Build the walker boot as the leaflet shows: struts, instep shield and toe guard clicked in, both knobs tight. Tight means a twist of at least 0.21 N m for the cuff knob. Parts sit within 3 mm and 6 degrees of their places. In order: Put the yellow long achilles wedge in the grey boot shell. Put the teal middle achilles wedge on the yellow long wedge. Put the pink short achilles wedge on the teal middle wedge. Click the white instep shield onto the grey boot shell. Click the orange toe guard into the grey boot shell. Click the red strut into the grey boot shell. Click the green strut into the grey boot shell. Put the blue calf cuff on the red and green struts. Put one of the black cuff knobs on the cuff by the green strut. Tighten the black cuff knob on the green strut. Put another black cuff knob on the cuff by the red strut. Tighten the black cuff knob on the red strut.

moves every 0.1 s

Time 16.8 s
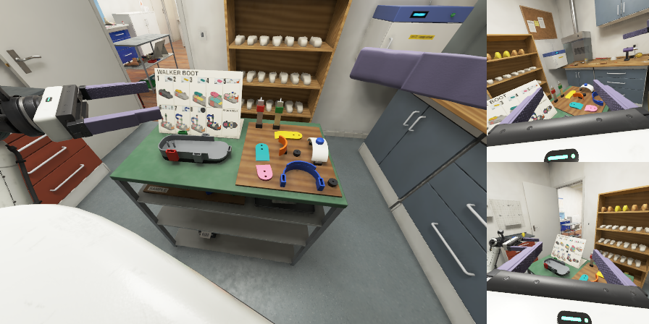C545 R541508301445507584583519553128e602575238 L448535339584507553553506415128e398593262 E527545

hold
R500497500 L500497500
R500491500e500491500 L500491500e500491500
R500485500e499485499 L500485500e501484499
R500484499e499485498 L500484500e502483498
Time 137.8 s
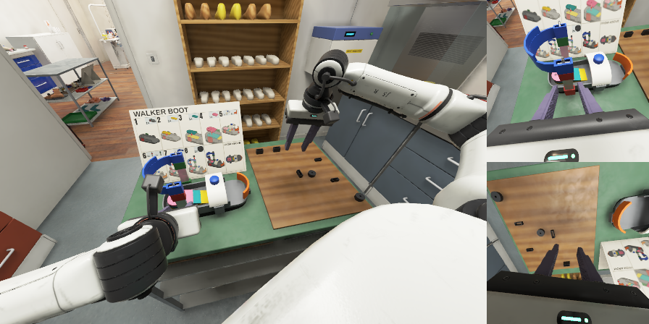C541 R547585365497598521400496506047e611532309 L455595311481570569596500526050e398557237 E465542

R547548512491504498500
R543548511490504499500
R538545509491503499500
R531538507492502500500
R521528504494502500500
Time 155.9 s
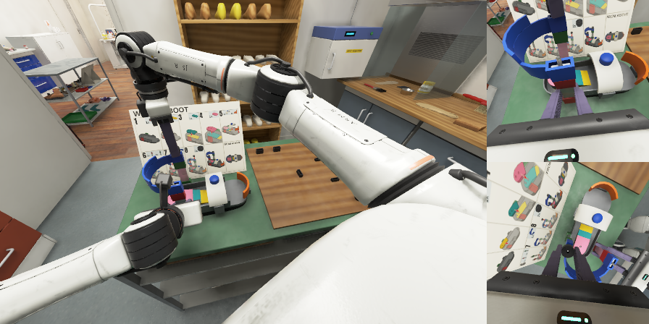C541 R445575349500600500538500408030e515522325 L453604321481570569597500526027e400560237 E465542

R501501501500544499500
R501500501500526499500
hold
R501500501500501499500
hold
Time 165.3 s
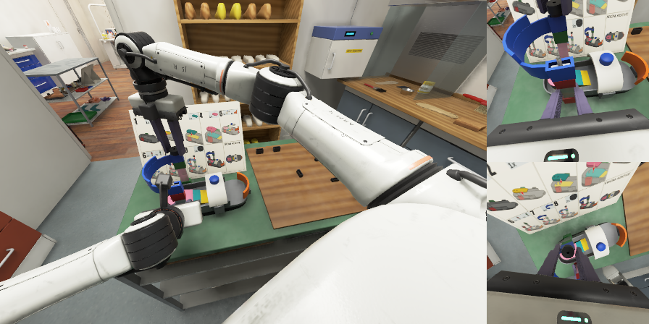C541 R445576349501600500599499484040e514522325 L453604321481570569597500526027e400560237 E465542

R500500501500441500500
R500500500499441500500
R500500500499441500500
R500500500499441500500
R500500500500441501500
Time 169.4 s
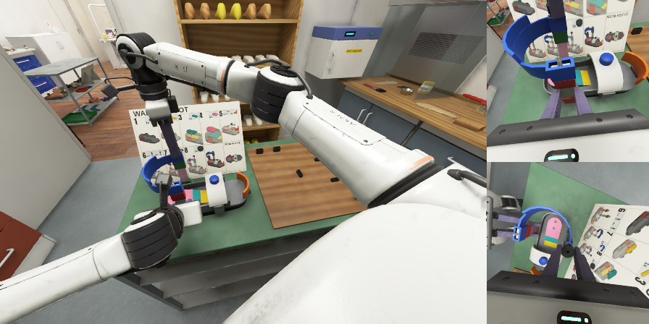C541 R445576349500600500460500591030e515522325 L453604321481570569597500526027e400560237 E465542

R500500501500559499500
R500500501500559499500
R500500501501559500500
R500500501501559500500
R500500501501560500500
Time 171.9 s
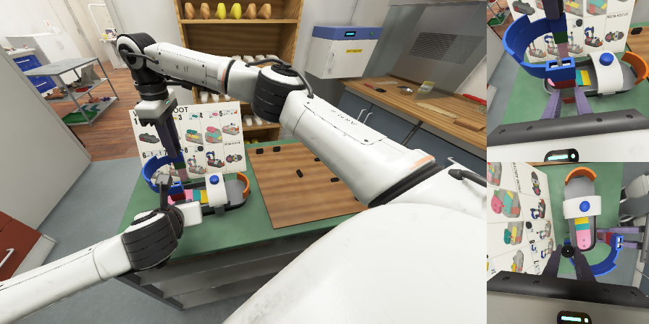C541 R445576349500600500499500400030e515522325 L453604321481570569597500526027e400560237 E465542

hold
R501500501500500499510
hold
hold
hold
hold
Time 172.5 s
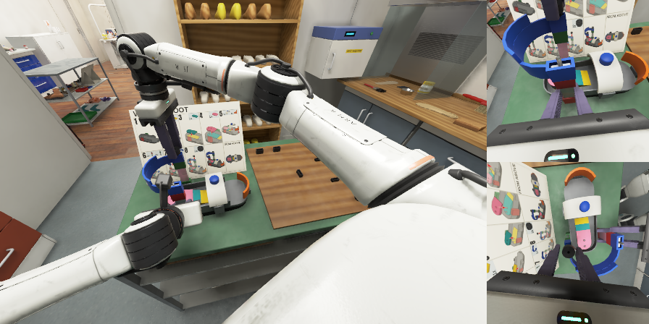C541 R445576349500600500498500400041e515522325 L453604321481570569597500526027e400560237 E465542

hold
R500499499500498500500
R500499500500481500500
R500499500500459500500
R500499500500447500500
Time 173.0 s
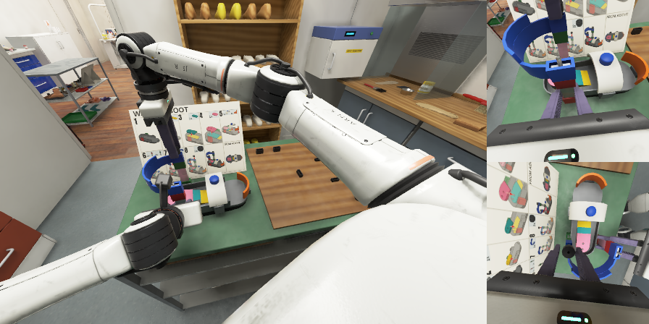C541 R445576349501600500518500402040e515522325 L453604321481570569597500526027e400560237 E465542

R500499500499444500500
R500500500499444500500
R500500499500444500500
R500500499500444500500
R500500500500445500500
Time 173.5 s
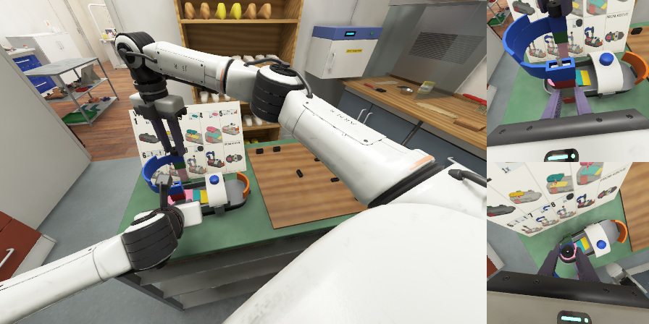C541 R445576349501600500597499477040e514522324 L453604321481570569597500526027e400560237 E465542

R500500500500445501500
R500500500499444501500
R500500500499444500500
R499500500500445500500
R500500500500445500500
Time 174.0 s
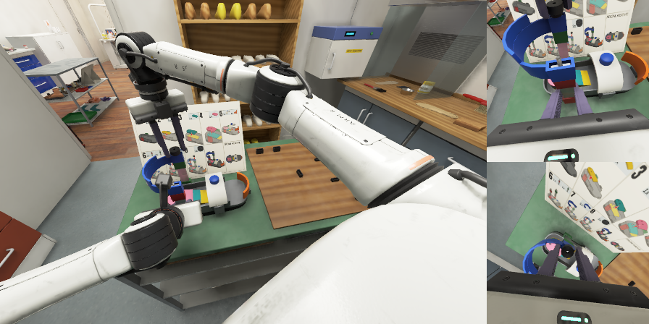C541 R445576349501600500576500565040e514522324 L453604321481570569597500526027e400560237 E465542

R500500500500444500500
R500500500500444500500
R500500500499444500500
R500500500499444500500
R500500500499446500500
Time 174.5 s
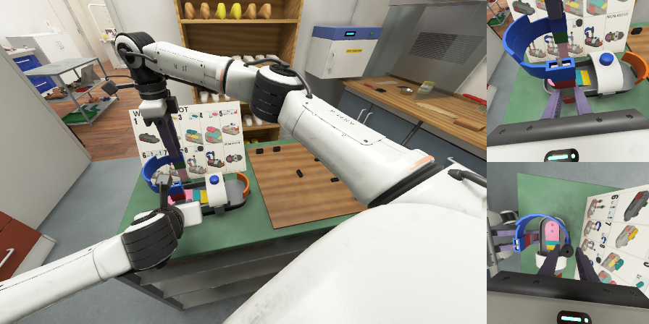C541 R445576349501600500471500596040e514522324 L453604321481570569597500526027e400560237 E465542

R500500500500464500500
R500500500500485500500
hold
hold
R500500500500501500460
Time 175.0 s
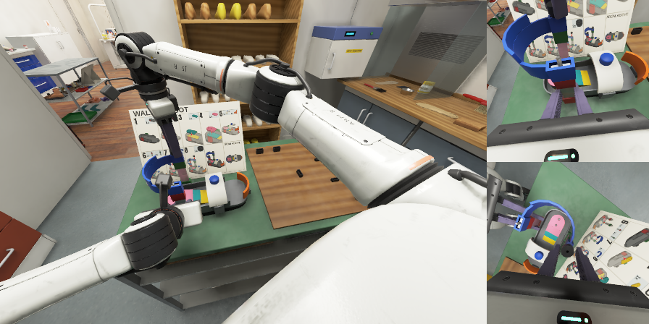C541 R445576349501600500442501581040e514522324 L453604321481570569597500526027e400560237 E465542

hold
hold
hold
R500499501500501500500
R499500500500517500500
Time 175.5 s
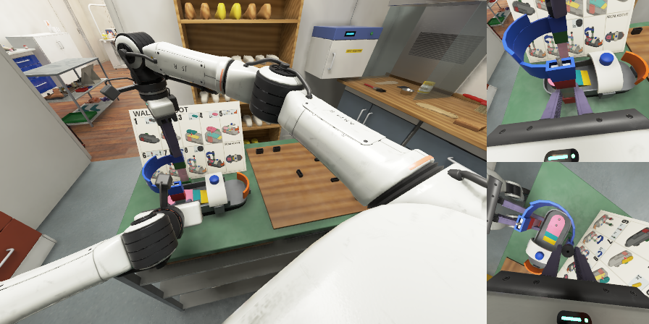C541 R445576349501600500445501583031e514522324 L453604321481570569597500526027e400560237 E465542

R499500500501537500500
R499500501501548500500
R499500501501551500500
R499500501501551500500
R499500501501551500500
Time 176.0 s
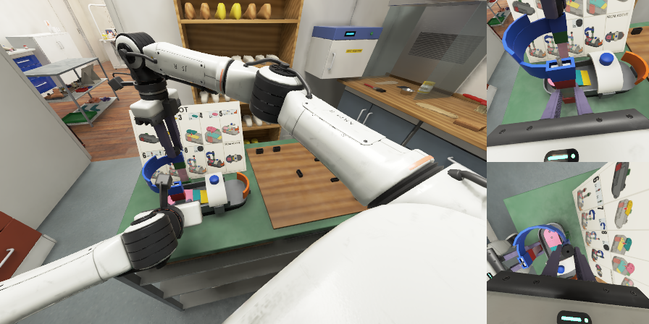C541 R445576349501600499521500598031e514522324 L453604321481570569597500526027e400560237 E465542

R499500501501551500500
R499500502501551500500
R500500502501540500500
R500500502501527500500
R500500502501519499500
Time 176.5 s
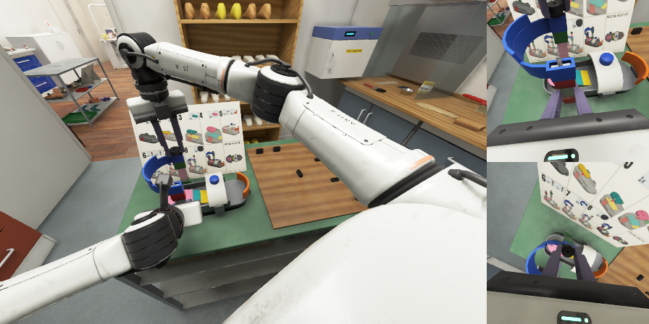C541 R445576349500600499585500553031e515522325 L453604321481570569597500526027e400560237 E465542

R500500502501517499500
R500500502502518499500
R500500502502519500500
R500500502501529500500
R500500502501540499500
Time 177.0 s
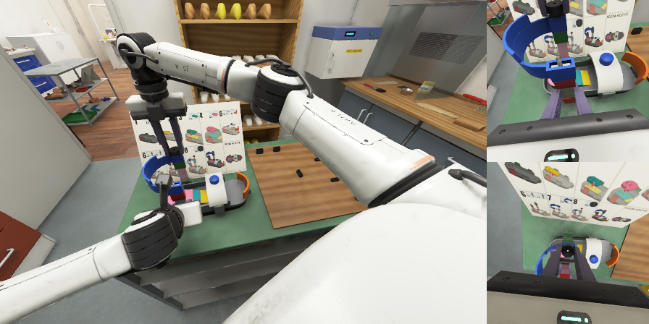C541 R445576349500600499599500512031e515522325 L453604321481570569597500526027e400560237 E465542

R500500502501532499500
R500500502501514499500
hold
hold
R501500502501508499500
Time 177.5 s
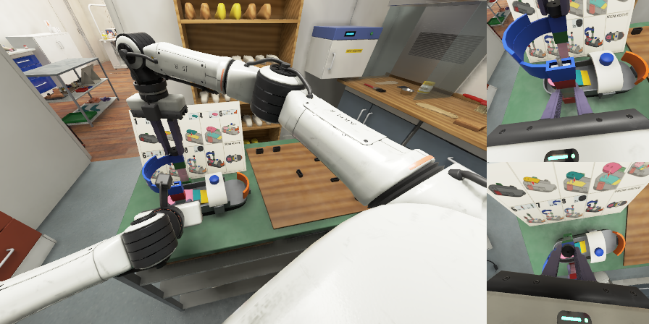C541 R445576349500600499600500492031e514522325 L453604321481570569597500526027e400560237 E465542

R501500502501515499500
R501500502501518499500
R501500502501518499500
R501500502501518499500
R501500502501518499500
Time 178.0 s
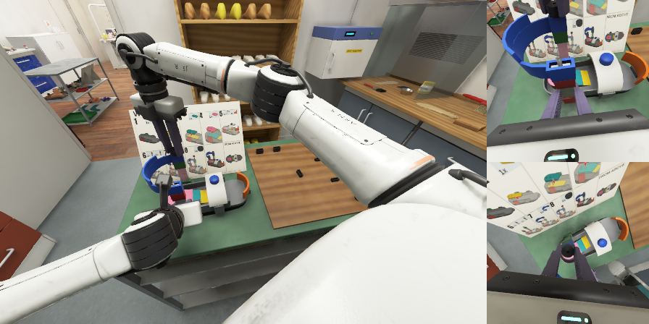C541 R445576349500600500592500460031e515522325 L453604321481570569597500526027e400560237 E465542

R501500502500518499500
R501500502500519499500e497504499
R501500502501519499500
R501499502501519500500
R500500501500518500500
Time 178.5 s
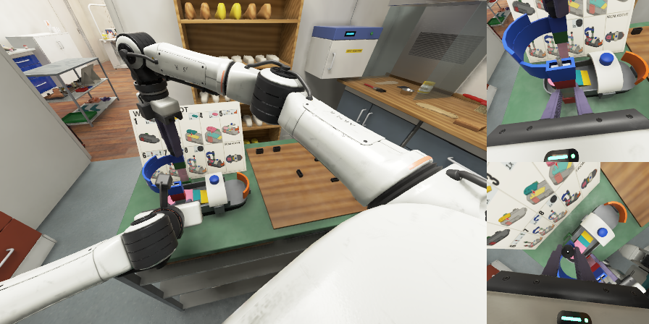C541 R445576349500600500574500432031e515523325 L453604321481570569597500526027e400560237 E465542

R500500500500517500500
R500500500500511500500
hold
hold
R500500501500502500512
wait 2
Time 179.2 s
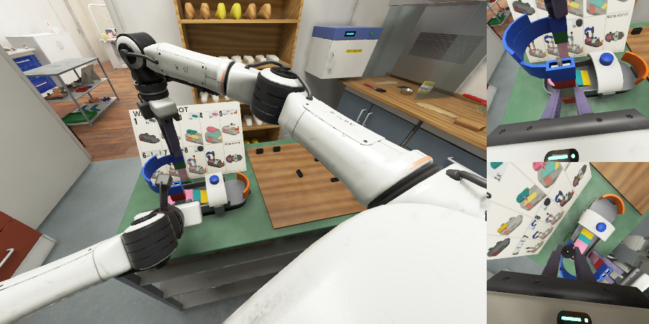C541 R445576349500600500565500424030e515523325 L453604321481570569597500526027e400560237 E465542

hold
hold
hold
R500499499
hold
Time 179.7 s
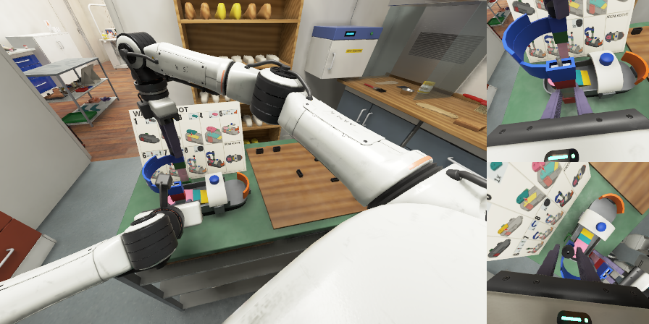C541 R445576349500600500564500423042e515523325 L453604321481570569597500526027e400560237 E465542

hold
hold
R500493500500499500505
R502485499
R513477499502498502500
R527474500505497505500
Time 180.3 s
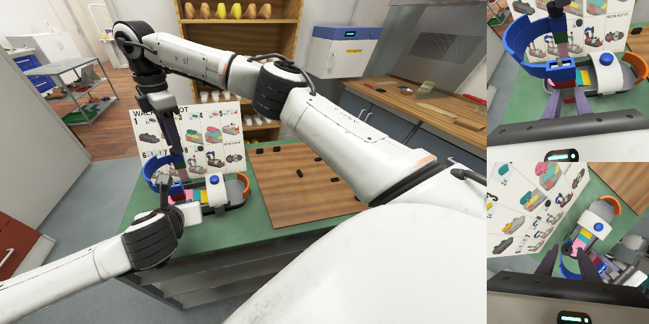C541 R446571349500600500565500424047e518520326 L453604321481570569597500526027e400560237 E465542

R542477500507495507500
R551484499508494507500
R558489499508493505500
R563491498508493503500
R566493498507493501500
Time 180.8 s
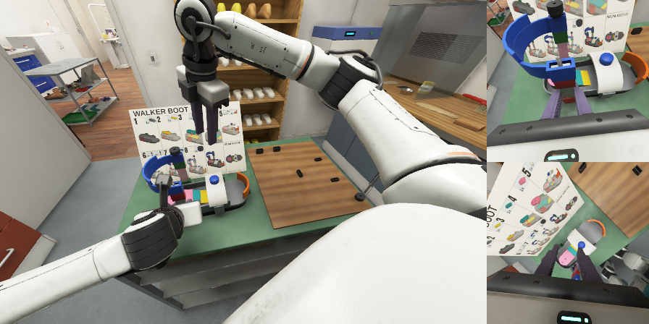C541 R475561349487598517572521434047e555521334 L453604321481570569597500526027e400560237 E465542

R567495498506493499500
R567498498505493497500
R568499497505493495500
R568500497504493494500
R569500497502493493500
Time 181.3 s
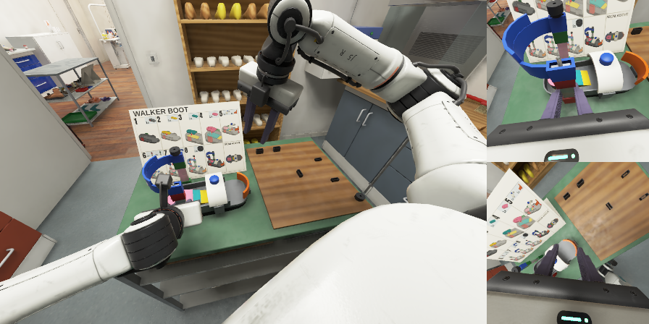C541 R511559348488596526581525447047e588525326 L453604321481570569597500526027e400560237 E465542

R569503496501493492500
R569505496500493491500
R568512496498493491500
R566518496497494492500
R564525495496494492500
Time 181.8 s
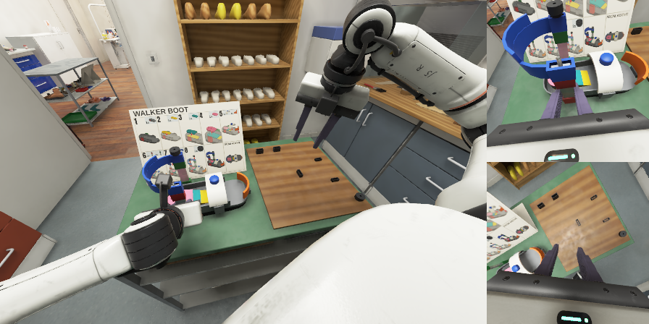C541 R548564346498597525590513458047e613531306 L453604321481570569597500526027e400560237 E465542

R561530495496494493500e530512454 Le500500500
R558533496495494495500
R556536495494494496500
R554540495494495496500
R551542495494495498500
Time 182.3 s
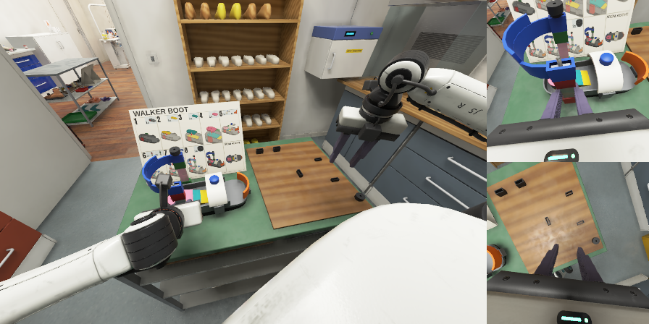C541 R580583344505599515595501468047e626535281 L453604321481570569597500526027e400560237 E465542

R549543495493494500500e507502470
R548545495493494501500e504504477
R542543496494495501500e503501484
R536539497495496502500e501500492
R527530497496497502500e500501498
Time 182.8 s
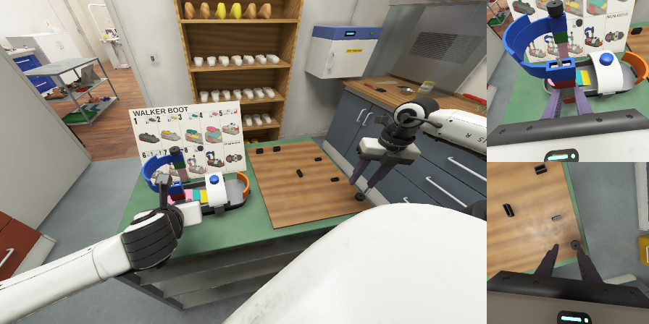C541 R604607342501600503597499477047e629535270 L453604321481570569597500526027e400560237 E465542

R517520498498498501500e500501499
R508511499499499500500
R503504500
hold
hold
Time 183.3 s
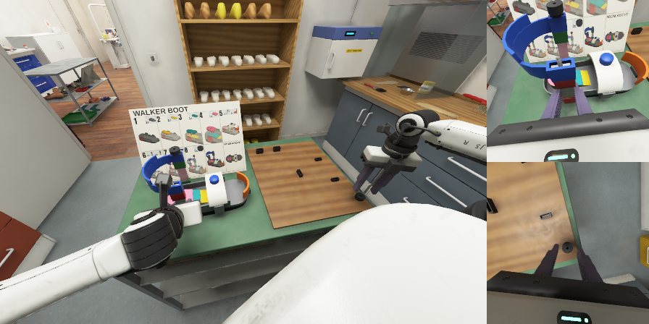C541 R609613341500600500598500479047e629536270 L453604321481570569597500526027e400560237 E465542

R499505498
R499511497500501500500
R499516497500502500500
R499518498
R500516499
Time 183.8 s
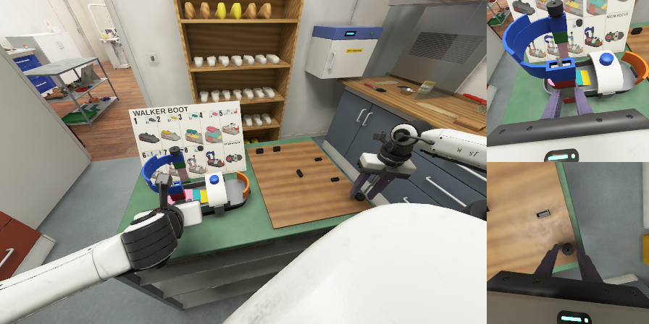C541 R608620340500600500597500477047e629535270 L453604321481570569597500526027e400560237 E465542

R501511500
R500506500
R500502500
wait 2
R500500499500500500460
R500500499500500500460
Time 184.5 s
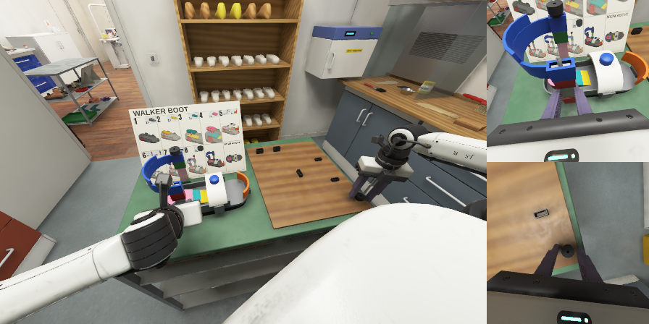C541 R608622340500600500597500477047e629535270 L453604321481570569597500526027e400560237 E465542

R500500500500500500460
R500500500500500500460
R500500500500500500490
R500500500500500500490
R500495501500500500490e500502499
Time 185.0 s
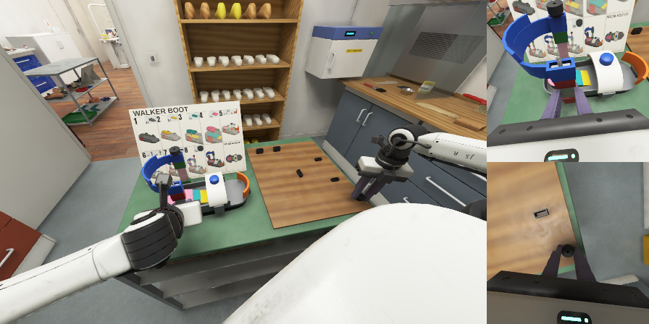C541 R608622340500600500597500477030e629535270 L453604321481570569597500526027e400560237 E465542

R500486503500499500500e500504499
R499473504
R497460503500498499500
R493449504501495499500
R488441508502492499500e499498507
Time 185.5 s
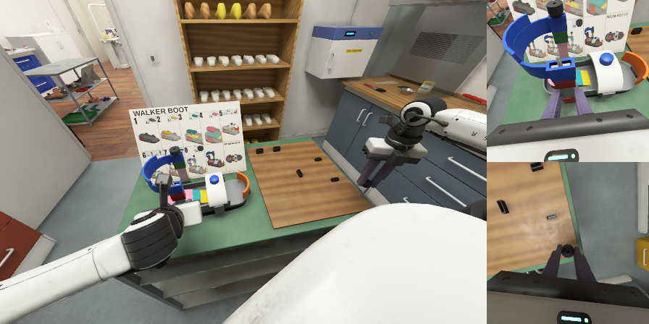C541 R606602342501600502599499483030e629535269 L453604321481570569597500526027e400560237 E465542

R482438513502488498500e497499519
R475439517503484497500e495494528
R468443520504479497500e492484532 Le500500500
R461448523505474496500e488486538
R455455524505471496500e484494543
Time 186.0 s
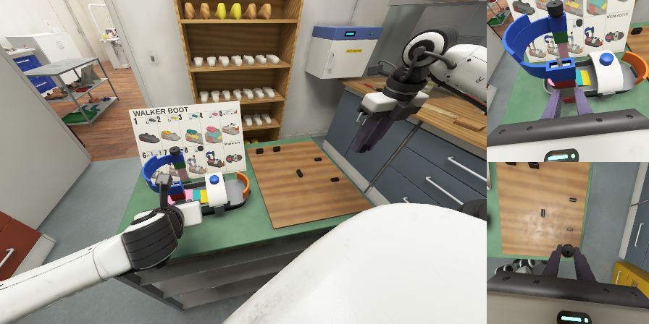C541 R590571352505599511598493520030e626530283 L453604321481570569597500526027e400560237 E465542

R452461525505469496500e480499546
R452469523505468496500e477501545
R451474520506468496500
R451480518506468495500
R451485515505469495500
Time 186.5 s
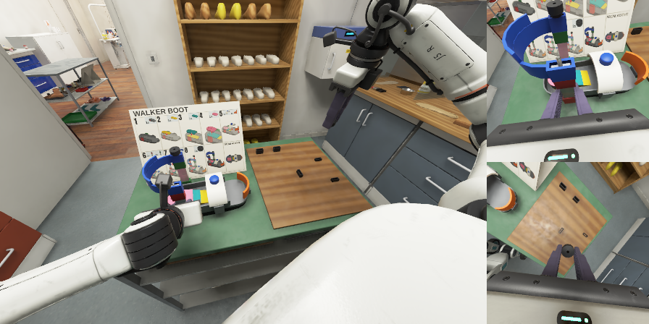C541 R566557362504597522573482566030e613530306 L453604321481570569597500526027e400560237 E465542

R452489512504469496500
R452492509504468496500
R452495507504468495500
R453498504503469495500
R453500501503469495500e477497517
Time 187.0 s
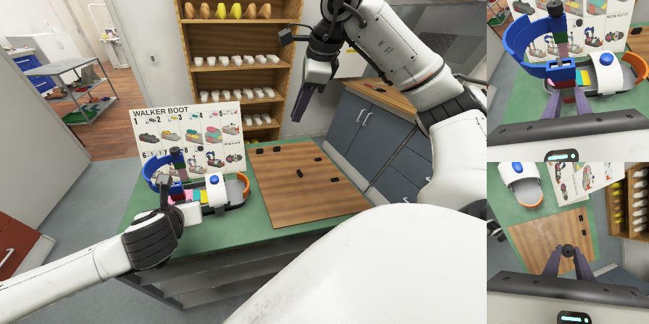C541 R537553367496596529516472595030e598530320 L453604321481570569597500526027e400560237 E465542

R453500498503468495500e476496516
R454500495502468494500e477493514
R454501493501469494500e476491513
R454502490501469495500e475491512
R455504487501468495500e475494511
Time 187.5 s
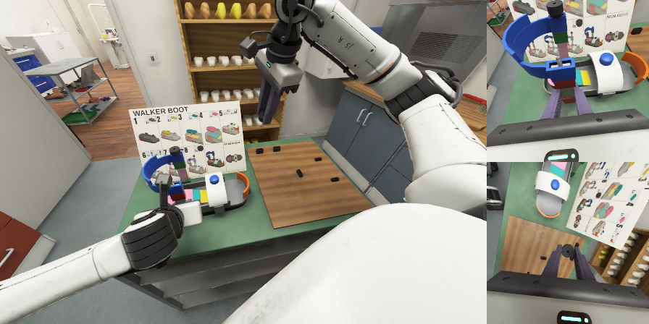C541 R514553363490595529462470587030e585525328 L453604321481570569597500526027e400560237 E465542

R456505484501468494500e473491510
R456506481500469494500e472490509
R457507478499469494500e472492508
R458508476499468494500
R459509474499469494500
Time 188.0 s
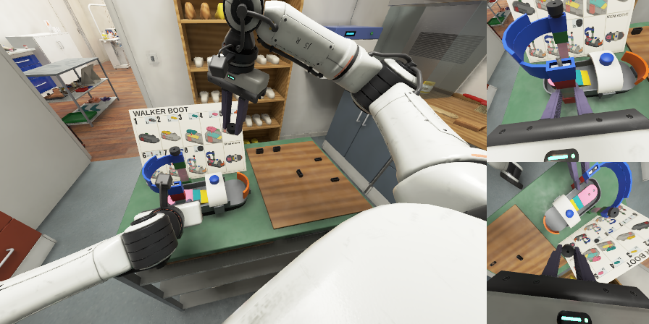C541 R488557351487597520413479544030e568521333 L453604321481570569597500526027e400560237 E465542

R459510471498469494500
R460511469497469494500e465490502
R461512467497469493500e463489500
R462512464497469494500
R463513462496469493500
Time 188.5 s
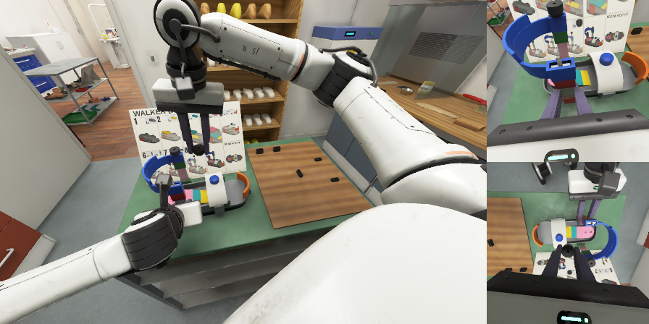C541 R467564333491599508401492488030e547519334 L453604321481570569597500526027e400560237 E465542

R465513463496470493500
R469513464496474494500e461493491
R476510471497479496500e471491491
R484506480498486497500
R491504488498492498500
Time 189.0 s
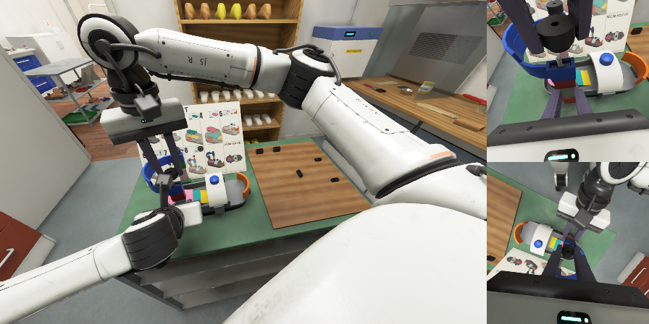C541 R454570317500600501413500451030e527517330 L453604321481570569597500526027e400560237 E465542

R497502495
hold
hold
hold
R500501500
R500503501
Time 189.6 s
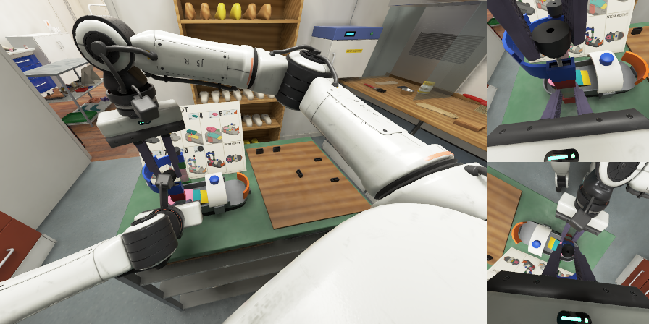C541 R454570317500600500414500450030e526518329 L453604321481570569597500526027e400560237 E465542

R499505501
R499505501
R500505501501500500500
R500505501
R500505500
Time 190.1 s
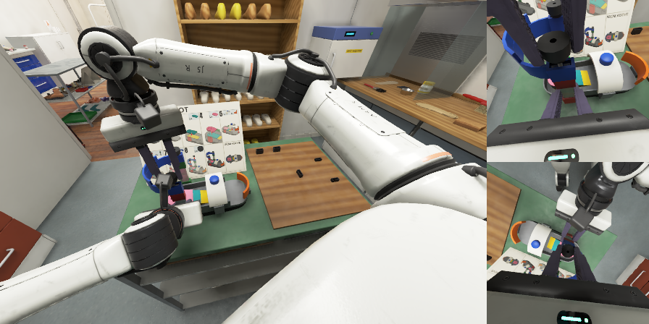C541 R453573317500600501414501450030e526519329 L453604321481570569597500526027e400560237 E465542

R500505500
R500506500
R500505500
R500503500
hold
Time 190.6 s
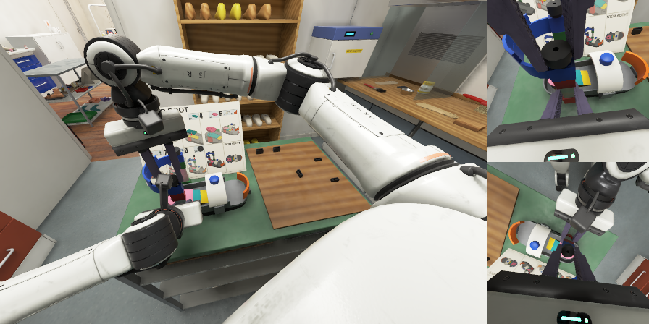C541 R453575317500600501413500450030e526520330 L453604321481570569597500526027e400560237 E465542

hold
R500502501500524500500
R500502501500548501500
R500502501500557500500
R499502501500558500500
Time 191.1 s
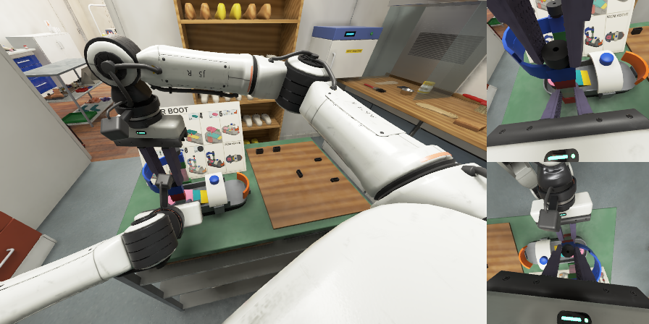C541 R454575317500600500401500514030e526519330 L453604321481570569597500526027e400560237 E465542

R499502500500558501500
R499502501500558501500e502493499
R499502501500558500500
R499502501501558500500
R499502501501558501500
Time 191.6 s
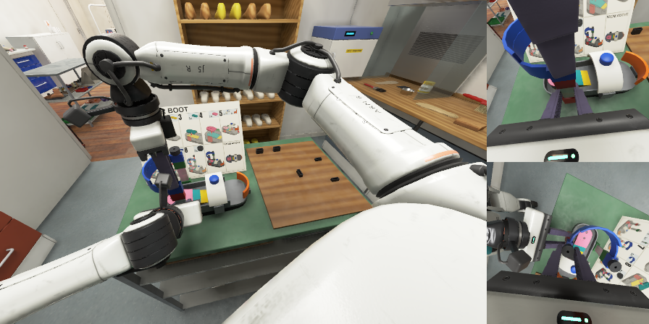C541 R454574317500600500456500590030e527516329 L453604321481570569597500526027e400560237 E465542

R499502501501558501500
R499502501501558500500
R499502501501558501500
R499502501501558501500
R499502501501558500500
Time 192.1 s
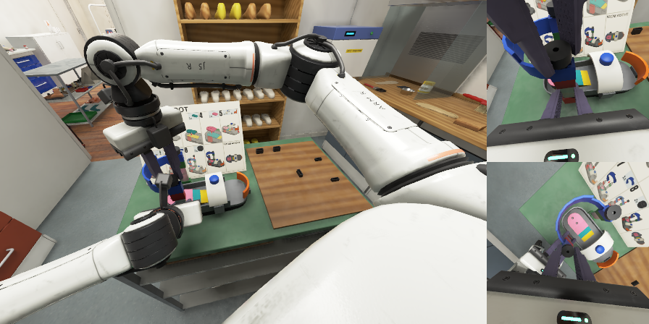C541 R454574317500600500566500575030e528513329 L453604321481570569597500526027e400560237 E465542

R499502501501558500500e501492498
R499502502501558500500
R499502502501558500500
R499503502501558500500
R499503502501557500500
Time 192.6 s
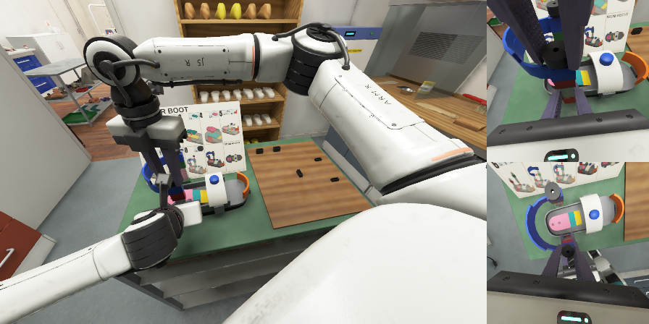C541 R453575317500600500597500477030e528510328 L453604321481570569597500526027e400560237 E465542

R500503502501558500500e502490497
R500503502501558500500
R500503502500554500500
R500503501500534500500
R500503501501513500500
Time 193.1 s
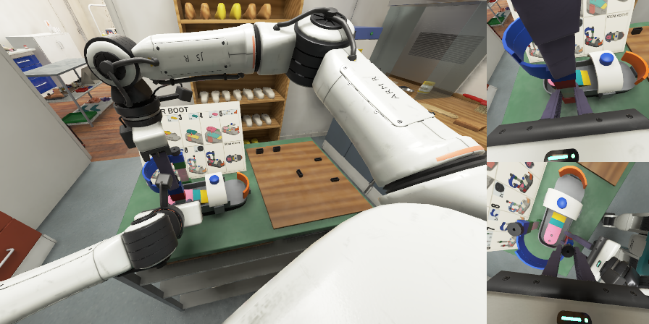C541 R453575317500600500549500413030e528505326 L453604321481570569597500526027e400560237 E465542

hold
hold
R500500500500500500500
hold
hold
hold
R500500500500500500510
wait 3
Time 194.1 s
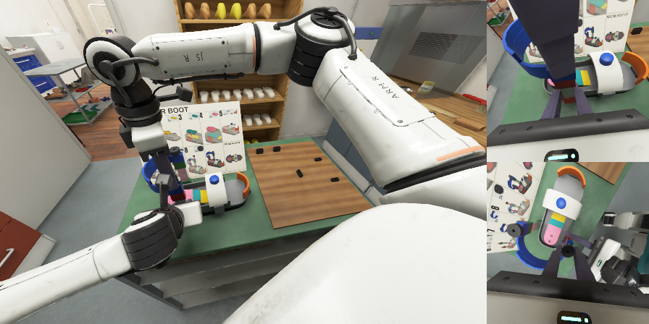C541 R453575317500600500548500412038e528505326 L453604321481570569597500526027e400560237 E465542

hold
hold
R500500500500498500500
R500501501500480500500
R500501501500458500500
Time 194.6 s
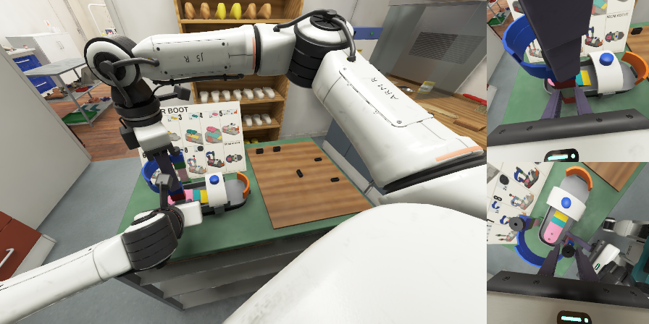C541 R453575317500600500565500424040e528506326 L453604321481570569597500526027e400560237 E465542

R500501501501445500500
R500501500501442500500
R500501500500442499500
R500500500500442499500
R500500500500441500500
